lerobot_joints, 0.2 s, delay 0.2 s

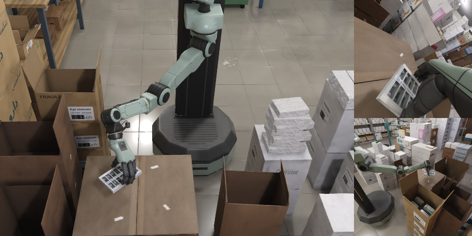R joints 38 71 39 34 -84 -79, 786 -409 661, 22 -21 -95, 77 64 3, 107, tips 21 -11 148, 27 114 150, 5 115 150, -16 109 145. Torso joints 189. Camera 1915 -251 1961, -76 5 -65, 4 100 3
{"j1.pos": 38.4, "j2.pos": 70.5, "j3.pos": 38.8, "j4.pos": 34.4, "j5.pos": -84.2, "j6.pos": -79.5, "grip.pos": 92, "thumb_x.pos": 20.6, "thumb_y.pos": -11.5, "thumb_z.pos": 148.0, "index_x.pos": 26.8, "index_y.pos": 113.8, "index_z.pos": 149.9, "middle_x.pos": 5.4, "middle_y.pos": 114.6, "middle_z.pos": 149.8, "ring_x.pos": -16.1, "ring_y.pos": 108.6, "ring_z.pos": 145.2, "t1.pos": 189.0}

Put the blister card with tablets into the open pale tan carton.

{"j1.pos": 38.4, "j2.pos": 70.6, "j3.pos": 38.9, "j4.pos": 34.4, "j5.pos": -84.3, "j6.pos": -79.4, "grip.pos": 80, "thumb_x.pos": 19.5, "thumb_y.pos": 0.5, "thumb_z.pos": 151.0, "index_x.pos": 27.2, "index_y.pos": 105.4, "index_z.pos": 151.3, "middle_x.pos": 5.5, "middle_y.pos": 109.9, "middle_z.pos": 150.0, "ring_x.pos": -16.1, "ring_y.pos": 108.7, "ring_z.pos": 145.2, "t1.pos": 189.7}
